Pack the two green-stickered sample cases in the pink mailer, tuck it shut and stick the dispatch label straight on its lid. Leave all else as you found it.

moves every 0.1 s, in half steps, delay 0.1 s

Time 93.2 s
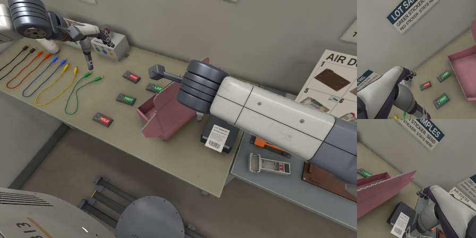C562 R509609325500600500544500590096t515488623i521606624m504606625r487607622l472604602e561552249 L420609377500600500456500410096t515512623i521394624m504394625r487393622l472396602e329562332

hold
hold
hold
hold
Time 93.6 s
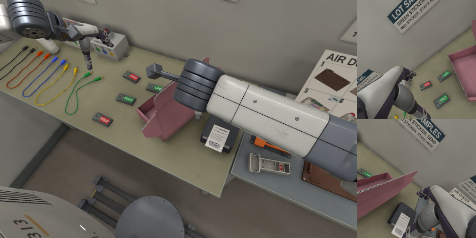C562 R508609326500600500544500590096t515488623i521606624m504606625r487607622l472604602e561552249 L420609378500600500456500410096t515512623i521394624m504394625r487393622l472396602e328562333

L498512500t500498501i500502501m500502500r500502500l500502501
L497530503500498500500t500490501i500510501m500507500r500508500l500506503
L495558505t500490503i500505502m500503501r500506500l500504502
L497580505500496500500t500495500i500504500m500504500l500501500
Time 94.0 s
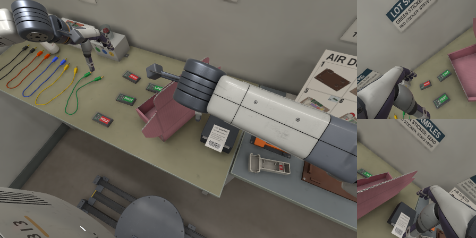C562 R508609326500600500544500590096t515488623i521606624m504606625r487607622l472604602e561552249 L419615378500600500457500410089t515504625i521401626m504399625r488399622l472400605e328564332

L497600505500496500500t500497500i500503500m500505500r500505500l500504502
L496608507500496500500t500500499i500502499m500504499
L494612508500496500500t500500499i500501498m500505500r500505500e512530505
L494612508500496500500t500500499r500502500
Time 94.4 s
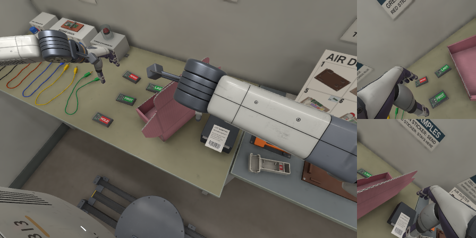C562 R508609326500600500544500590096t515488623i521606624m504606625r487607622l472604602e561552249 L419637380500600500459500409083t515503625i521405627m504403625r488404622l472404606e330571333

L494610508500496500500t500494501i500497499m500503500
L494612508t501475501i500505502m500508500
L495604505502498500500t500497500i500502500m500501500
L497592503t500487500i500510500m500503500
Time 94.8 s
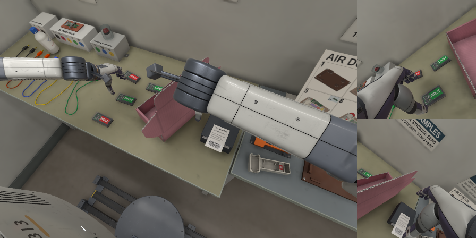C562 R508609326500600500544500590096t515488623i521606624m504606625r487607622l472604602e561552249 L417660381500600500461499408064t516488626i521408628m504409625r488405622l472404607e335580334

L498566500t499513498i500497498m500496500
L500542500e514512505
L502518500e507506502
Le502502501
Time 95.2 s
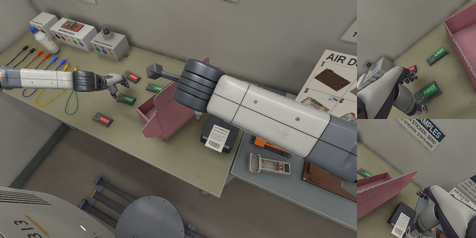C562 R508609326500600500544500590096t515488623i521606624m504606625r487607622l472604602e561552249 L417671381500600500461500408078t515499624i521406626m504406625r488405622l472404607e337584335

hold
hold
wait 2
L498510500500498500500t500493500i500504500m500505500r500505500l501512503
L498522500
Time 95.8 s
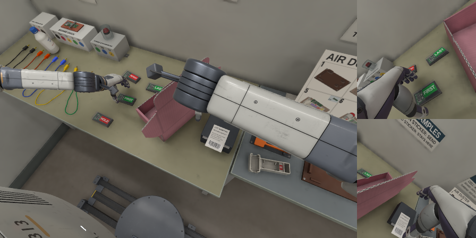C562 R508609326500600500544500590096t515488623i521606624m504606625r487607622l472604602e561552249 L417671381500600500462500408079t515500624i521406626m504406625r488405622l472404607e337584335

L498538500i500504500m500505500r500505500l500510502
L500546500t500494500i500504500m500505500r500505500l500505500
L500542500t500494500i500504500m500505500r500505500l500504500
L500530500i500504500m500505500r500505500l500504500
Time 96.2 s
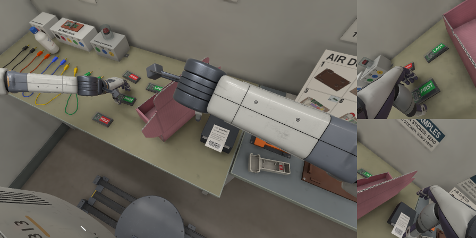C562 R508609326500600500544500590096t515488623i521606624m504606625r487607622l472604602e561552249 L417679381500600500462500407065t515492624i521411626m504412625r488412621l473418609e340589334

L500516500t500495500i500504500m500505500r500505500l500505500
L500506498t500496500i500504500m500505500r500505500
Lt500496500i500504500m500505500r500505500l500504500
Lt500496500i500504500m500505500r500505500l500505500
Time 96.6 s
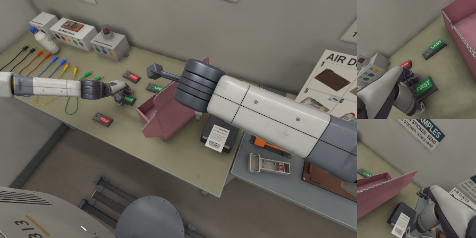C562 R508609326500600500544500590096t515488623i521606624m504606625r487607622l472604602e561552249 L417682381500600500462500407054t515486624i521416626m504419625r488418622l473423609e340590334

Lt500496500i500505500m500505500r500505500
Lt500496500i500505500m500505500r500505500l500505500
Lt500496500i500505500m500505500r500505500l500505500
Lt500501500i500505500m500502500r500505500l500505500
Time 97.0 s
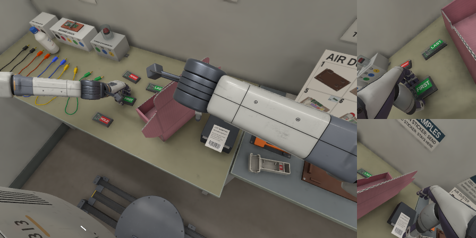C562 R508609326500600500544500590096t515488623i521606624m504606625r487607622l472604602e561552249 L417682381500600500462500407044t515482624i521422626m504424626r488424622l472429609e340590334

Li500505500m500500499r500502500l500505500
L500498500i500506500m500499500r500499500l500505500
L500488500t500498500i500501500m500501500r500501500l500497500
L500476500t501490499i500503499m500503500l500495500
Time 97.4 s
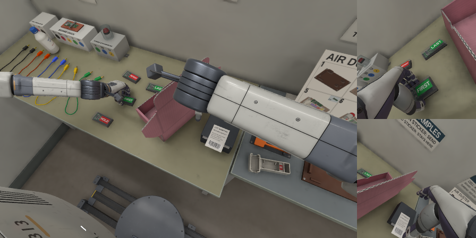C562 R508609326500600500544500590096t515488623i521606624m504606625r487607622l472604602e561552249 L417681381500600500462500407044t515485624i521427626m504424625r488426622l472435609e340589334

L500454502t501483498i500505499m500505499
L504436499t501481497i500509498m500505499r500502499e484464504
L520426491500512500500t501483497r500503499
L542430479500524500500t501482497i500511498m500507499l500501500
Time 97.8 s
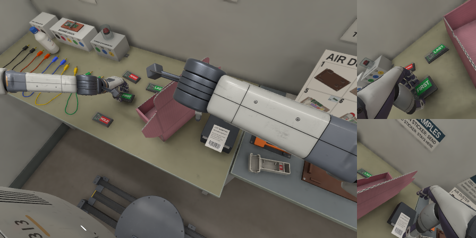C562 R508609326500600500544500590096t515488623i521606624m504606625r487607622l472604602e561552249 L417671381500600500462500408040t515481624i521426625m504426625r488427622l472430609e337583335

L557444471500532500500
L562456468498534500500
L564468468498536500500t500482496m500506498
L562474468500536500500e528486520
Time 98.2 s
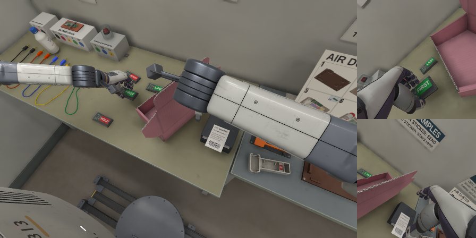C562 R508609326500600500544500590096t515488623i521606624m504606625r487607622l472604602e561552249 L429660375500600500442500419040t516482625i521426625m504427626r488427621l472430609e340580338

L564482466500536500500e532488521
L563488464500536500500e536492520
L565494463500536498500e540498519
L567498461500536498500e544498520
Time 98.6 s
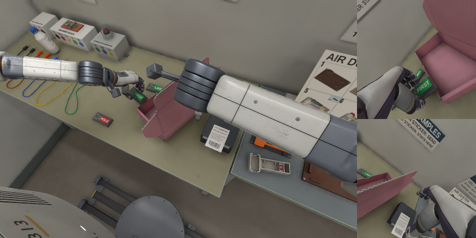C562 R508609326500600500544500590096t515488623i521606624m504606625r487607622l472604602e561552249 L442656368500600500422500437040t516482624i521426625m504427625r488427621l472430609e347578342

L568498460500536500500
L572496459500536500500
L574494457500536500500
L572498457500536500500
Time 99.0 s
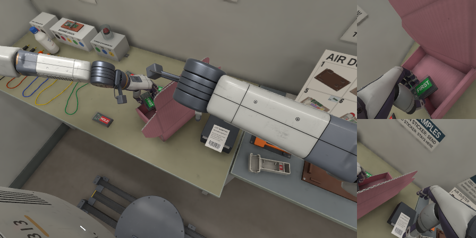C562 R508609326500600500544500590096t515488623i521606624m504606625r487607622l472604602e561552249 L457656359500600500409500459040t516482624i521426625m504427625r488427621l472430609e359578346

L559512465500530500500
L545526474500522498500e549508508
L523534486e534510504
L507528496e516512500
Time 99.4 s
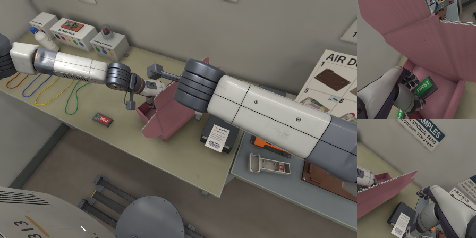C562 R508609326500600500544500590096t515488623i521606624m504606625r487607622l472604602e561552249 L468659353500600500402500478040t516482624i521426625m504427625r488427621l472430609e369579348

L498518500500500500500e506510499
Lt499482496e498504499
hold
hold
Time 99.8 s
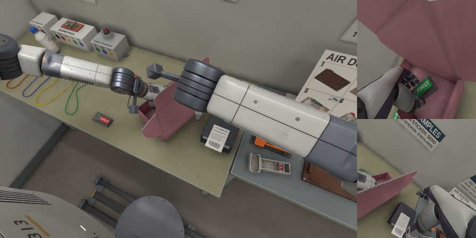C562 R508609326500600500544500590096t515488623i521606624m504606625r487607622l472604602e561552249 L469662353500600500402500478040t515482624i521426625m504427625r488427621l472430609e370580348

L500510500
L500526500
L498550499
L500564498
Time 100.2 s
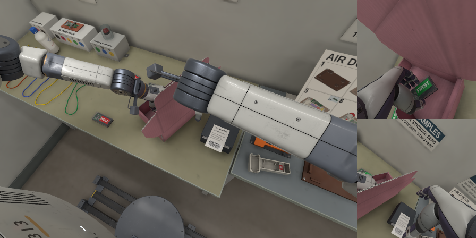C562 R508609326500600500544500590096t515488623i521606624m504606625r487607622l472604602e561552249 L469666352500600500402500478040t515482624i521427625m504427625r487427621l472430609e370583347

L500564498
L500552500
L500536500
L500522500
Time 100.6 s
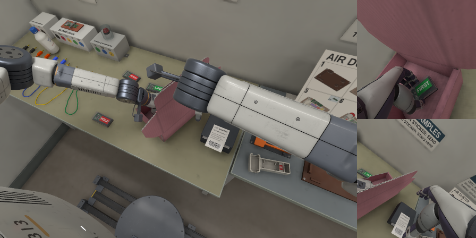C562 R508609326500600500544500590096t515488623i521606624m504606625r487607622l472604602e561552249 L468678352500600500402500478040t515482624i521427625m504427625r487427621l472430609e373590345

L500512500
hold
hold
hold
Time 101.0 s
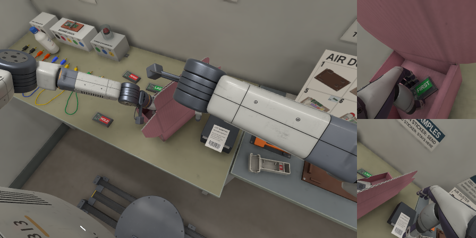C562 R508609326500600500544500590096t515488623i521606624m504606625r487607622l472604602e561552249 L469680352500600500402500478040t515482624i521427625m504427625r488427621l472430609e373591345

Lt500491498i500505499m500503499r500501500
Lt501500500i500501500m500501500r500501500
L498498500t500502500i500498500m500498500r500498500l500498500
Lt500503500i500495500m500495500r500495500l500495500
Lt500509500i500489500m500488500r500488500l500484500
Lt500518500i500481500m500481500r500483501l499478498
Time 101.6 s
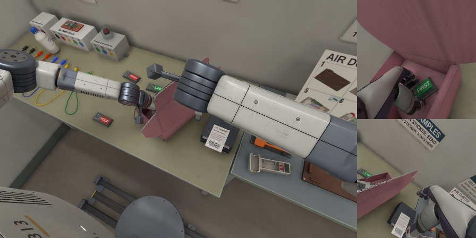C562 R508609326500600500544500590096t515488623i521606624m504606625r487607622l472604602e561552249 L468680352500600500402500478047t515485624i521423625m504424625r487424621l472427609e373591345

Lt500515500r500484500l501483498
Lt500508500l501491498
hold
Lr500498500l500498499
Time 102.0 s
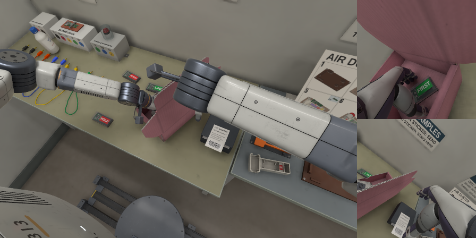C562 R508609326500600500544500590096t515488623i521606624m504606625r487607622l472604602e561552249 L468680352500600500402500478080t515501625i521406626m504406625r487406621l473406607e373591345

hold
hold
L500492500
L500480500
L500460500
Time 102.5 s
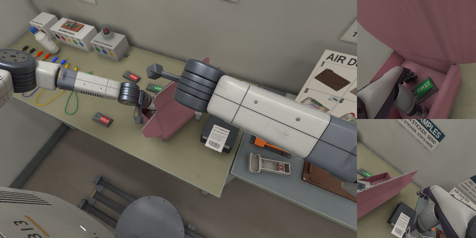C562 R508609326500600500544500590096t515488623i521606624m504606625r487607622l472604602e561552249 L468679352500600500402500478080t515501625i521406626m504406625r487405622l472405607e373590345

L500436500e489458513
L498420507500496500500
L495416520498488500500
L488434536498478500500
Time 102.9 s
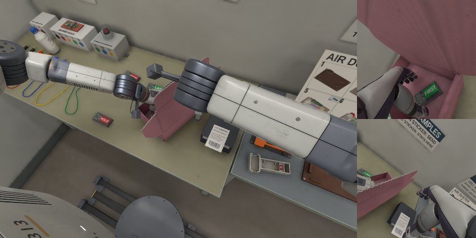C562 R508609326500600500544500590096t515488623i521606624m504606625r487607622l472604602e561552249 L468665353500600500403500476080t515501625i521406626m504406625r487405622l472405607e369581348

L483460549500470500500
L481480558500464500500
L482490560500462500500
L482492560500462500500
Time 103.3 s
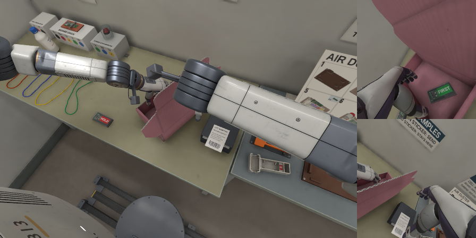C562 R508609326500600500544500590096t515488623i521606624m504606625r487607622l472604602e561552249 L465657364500600500411500455080t515501625i521406626m504406625r487405622l472405607e365580347

L481494556500464502500
L481496556500464502500e500500500
L481502558500464500500e504500501
L481506558502464500500
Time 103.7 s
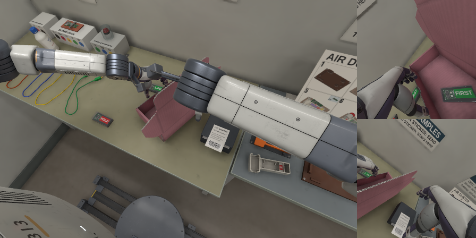C562 R508609326500600500544500590096t515488623i521606624m504606625r487607622l472604602e561552249 L461656376500600500426500433080t515501625i521406626m504406625r487405622l472405607e365581347

L480510561500462500500
L480514559500464500500
L480518561500464500500
L482532552502468501500
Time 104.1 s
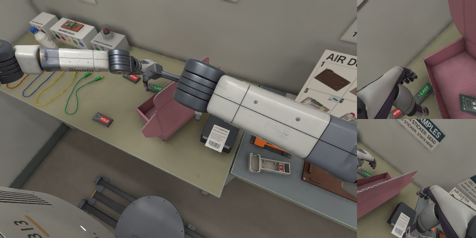C562 R508609326500600500544500590096t515488623i521606624m504606625r487607622l472604602e561552249 L457659389500600499446500416080t515501625i521406626m504406625r487405622l472405607e367584347

L488550536502478500500
L493554522500486500500
L496544509500494500500
L500524502
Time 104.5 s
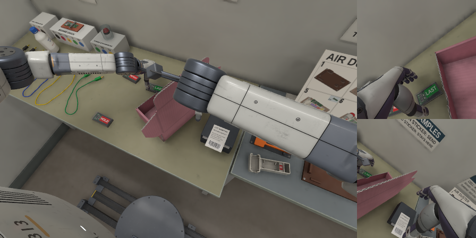C562 R508609326500600500544500590096t515488623i521606624m504606625r487607622l472604602e561552249 L454668396500600499460499408080t515501625i521406626m504406625r487405622l472405607e372590345

L500512498
hold
hold
hold
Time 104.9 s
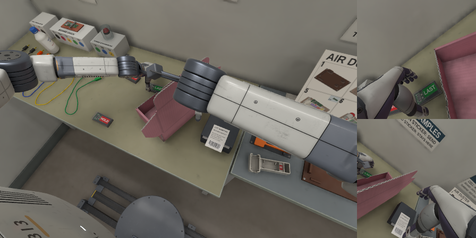C562 R508609326500600500544500590096t515488623i521606624m504606625r487607622l472604602e561552249 L454670396500600500460500409080t515501625i521406626m504406625r487405622l472405607e372590345

L500506500t500496500i500504500m500505500r500505500l500512502
L500512500e506500500
L500524500t500496500i500504500m500505500r500505500l500510502e510506500
L500534500t500496500i500504500m500505500r500505500l500507501e511514495
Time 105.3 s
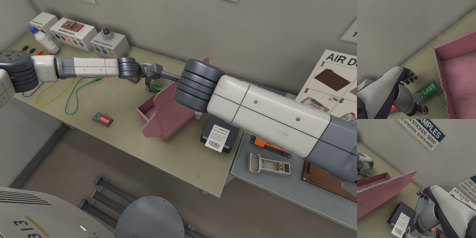C562 R508609326500600500544500590096t515488623i521606624m504606625r487607622l472604602e561552249 L454673396500600500460500409072t515497625i521409626m504411625r487410622l472416609e373591345

L498542499t500496500i500504500m500505500r500505500l500506500
L500538500t500496500i500504500m500505500r500505500
L500528500t500496500i500504500m500505500r500505500l500504500
L500518500t500496500i500505500m500505500r500505500l500506500
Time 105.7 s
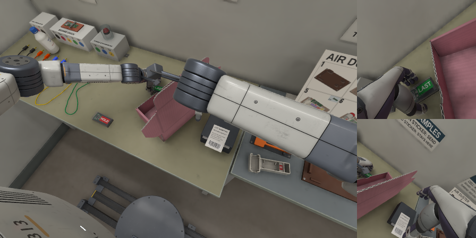C562 R508609326500600500544500590096t515488623i521606624m504606625r487607622l472604602e561552249 L454681396500600500460500409062t515493625i521414625m504417625r487416622l472423609e375595343

Lt500496500i500505500m500505500r500505500
Lt500496500i500505500m500505500r500505500l500505500
L500500500t500495500i500505500m500505500r500505500l500505500
Lt500495500i500505500m500505500r500505500l500505500
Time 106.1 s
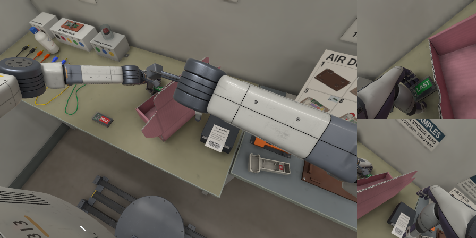C562 R508609326500600500544500590096t515488623i521606624m504606625r487607622l472604602e561552249 L454682396500600500460500409051t515488625i521420626m504423625r488422622l472429609e376596343

Lt500495500i500505500m500505500r500505500l500505500
Lt500495500i500505500m500505500r500505500l500505500
Lt500495500i500505500m500505500r500505500l500505500
L500498500t499500500i500505500m500500499r500505500l500505500
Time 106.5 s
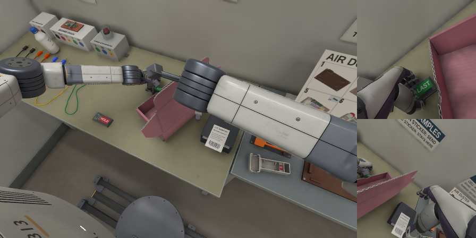C562 R508609326500600500544500590096t515488623i521606624m504606625r487607622l472604602e561552249 L454682396500600500460500409042t516484625i521426626m504427626r487428622l472436609e376596343

L500488500t500497500i500501500m500501500r500501500l500497500
L500472500t500490498i500503499m500502499r500501500l500493500
L500446500t501482497i500506499m500504499r500502499
L502426500500502500500t501480496i500509498m500506498e477458514
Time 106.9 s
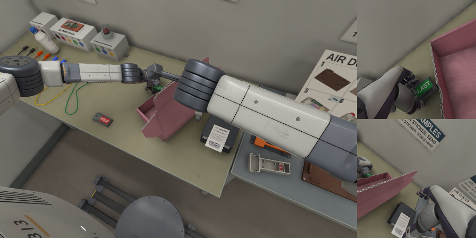C562 R508609326500600500544500590096t515488623i521606624m504606625r487607622l472604602e561552249 L454676396500600500460500409041t516483624i521427625m504427625r487429622l472432609e373593344

L506422499500516500500e477452516
L511432495500530500500t500481497i500511498m500507499l501501500e479456514
L517448492500538500500e484462510
L520458489500538500500i500510498
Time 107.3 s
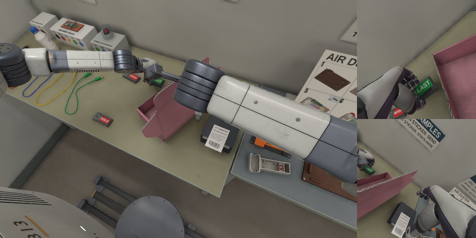C562 R508609326500600500544500590096t515488623i521606624m504606625r487607622l472604602e561552249 L456662395500600500444500417040t516483625i521427625m504428626r487429622l473431609e369584347

L526468481500538500500
L534478471498538500500
L549490455498540500500
L562496443500540500500
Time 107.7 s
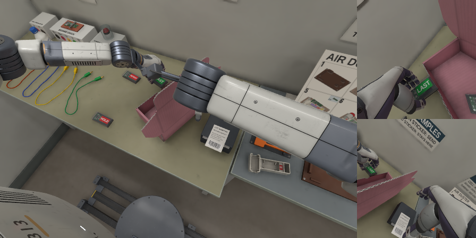C562 R508609326500600500544500590096t515488623i521606624m504606625r487607622l472604602e561552249 L463657389500600500423500436040t516483625i521427625m504428626r487429622l473432609e371580348

L569500438500540500500
L566498440500538500500t499481496m501506498e540494504
L562494443500538500500e542492504
L558494444500538500500e542496502
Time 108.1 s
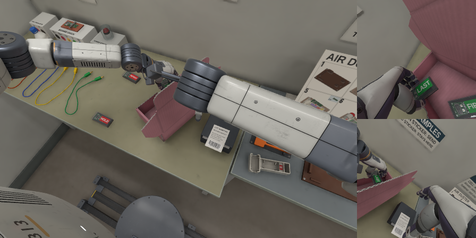C562 R508609326500600500544500590096t515488623i521606624m504606625r487607622l472604602e561552249 L477656376500600500408500460040t516483625i521427625m504428626r487429622l473432609e379579349

L550508453500532498500e539506499
L540524463500526498500
L522534480498516500500
L509530494
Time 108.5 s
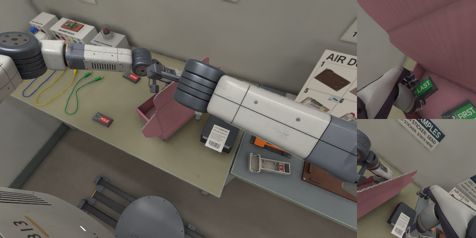C562 R508609326500600500544500590096t515488623i521606624m504606625r487607622l472604602e561552249 L485660368500600500402500478040t516483625i521427625m504428625r487429622l473432609e387582348

L500518500500500500500
L498506500
hold
hold
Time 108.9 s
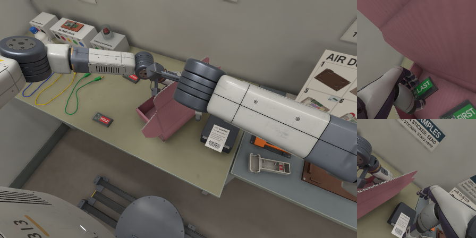C562 R508609326500600500544500590096t515488623i521606624m504606625r487607622l472604602e561552249 L485662368500600500402500478040t516483625i521427625m504428625r487429622l473432609e387583348

L500512500
L500526500
L500550500
L500564500
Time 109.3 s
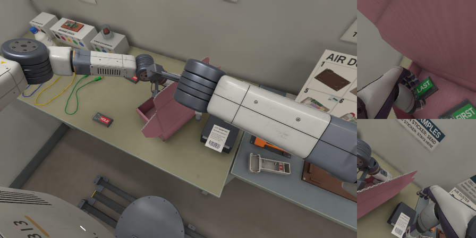C562 R508609326500600500544500590096t515488623i521606624m504606625r487607622l472604602e561552249 L485668368500600500402500478040t516483625i521427625m504428625r487429622l473432609e388587347

L500564498
L500552500e518524489
L500536500
L500524500
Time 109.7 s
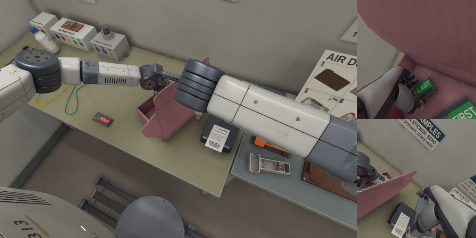C562 R508609326500600500544500590096t515488623i521606624m504606625r487607622l472604602e561552249 L485679368500600500402500478040t516483625i521427625m504428625r487429622l473432609e392592344

L500512500
hold
hold
hold
R508502506501498504500t500511501i500489501m500488500r500488500l500491504 Lt499490498i500505499m500503499r500501500
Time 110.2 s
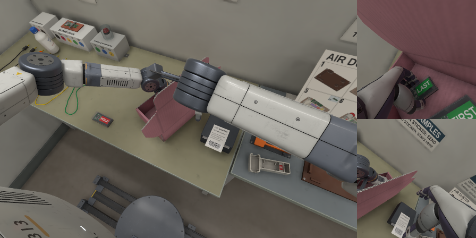C562 R508609326500600500544500590096t515488623i521606624m504606625r487607622l472604602e561552249 L485681368500600500402500478040t516483625i521427625m504428625r487429622l473432609e392593344

R518504514502496510500 L500498500t501500500i500501500m500501500r500501500
R534508529502494518500t500513501i500487500m500488500r500489500 Lt500502500i500498500m500498500r500498500l500498500
R547512542504492526500t500512500i500489500m500488500r500489500l501493503 L500494500t500504500i500495500m500496500r500495500l500495500
R558514552508490533500t500512500i500488500m500488500r500488500l501482503 L500486500t499508500i500489500m500488500r500487500l500484500
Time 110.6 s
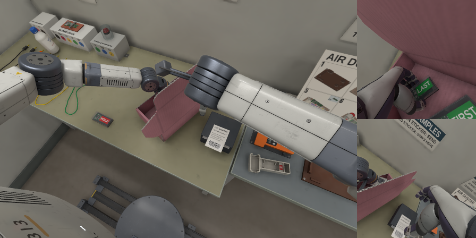C562 R513610330491600501541503591077t515501624i521592625m504593625r488594622l472596606e564555244 L485680368500600500402500478044t516485625i521426626m504427626r487428622l473431609e392593344

R563516556509488535500t500512500i500488500m500488500r500488500l500480503 L500472502t499508500i500489500m500488500r500488500l500483500
R568514559509488537500t500511500i500488500m500488500r500488500e508522482 L500448500t499504500i500493500
R566514560509488537500t500510500i500488500m500488500r500488500l500496500 L498426500m500497500
R561512555508488533500t500509500i500495500m500495500r500495500l500497500 L492420502500510500500
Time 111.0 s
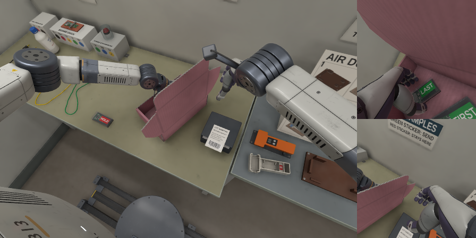C562 R525613342466594504531507595047t515515625i521577625m504578625r488578622l472575610e565561239 L485672368500600500402500478062t515492625i521415626m504415626r487415622l473413609e389587346

R553512549509490529500t500502500i500496500m500495500r500495500 L484428502500518500500
R532508531506496517500t500503500i500498500r500497500 L488456501
Rt500503499i500497499m500498499
Rt501516497i500491499m500496499
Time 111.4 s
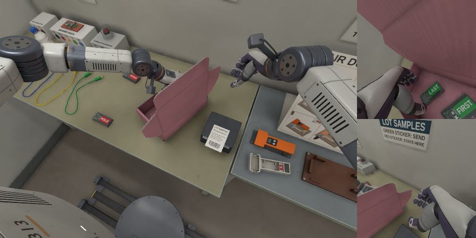C562 R533615350450586506525508597035t515521625i521571625m504571625r488572622l472573610e564566242 L483660368500600500401500486062t515492625i521415626m504415626r487415622l473413609e385583348

R498498499502500500500t500505500i500497500m500498500
Rt501511497i500494499m500496499 L500500500
R500500500t499493502i500505501m500502501
R502502501t499493501 L498500500500504500500t500494500i500505500m500506500r500506500l500506500
